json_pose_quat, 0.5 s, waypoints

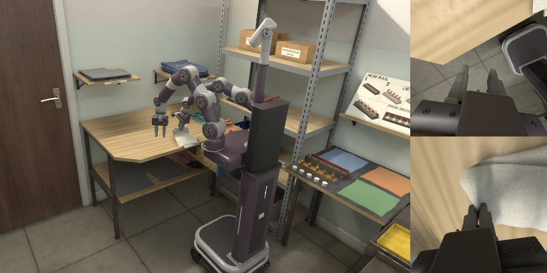R 573 51 873, 31 -1 -95, -95 1 -31, 8. L 421 311 945, 1 0 -100, -64 -77 -1, 35. Base. Camera -1019 1168 1744, 69 -58 -43, -62 -78 6
{"right": {"position": [0.573, 0.051, 0.873], "rotation": [0.109, -0.696, 0.700, -0.112], "gripper": 0.008}, "left": {"position": [0.421, 0.311, 0.945], "rotation": [0.002, -0.940, 0.342, -0.003], "gripper": 0.035}, "base": [0.000, 0.000, 0.000]}

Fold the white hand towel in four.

{"right": {"position": [0.636, 0.051, 0.845], "rotation": [0.155, -0.687, 0.692, -0.159], "gripper": 0.005}, "left": {"position": [0.422, 0.311, 0.945]}}
